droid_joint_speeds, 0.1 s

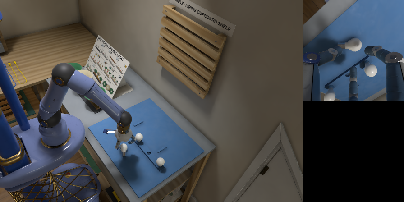R joints 51 18 4 117 12 49 -81, 346 -247 113, 8 16 -98, 89 43 15, 53, tips 0 -35 147, 30 17 146, -30 17 146. Torso joints 516. Base. Camera -50 -908 1200, 46 54 -70, 81 -58 8

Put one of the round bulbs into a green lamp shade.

[-1.46, 0.00, -0.18, 0.19, -2.05, 0.01, 1.97, 0.62, 0.000, 0.000, 0.000, 0.000, 0.000, 0.000, 0.000, 0.000, 0.000, 0.000, 0.000, 0.000, 0.00]
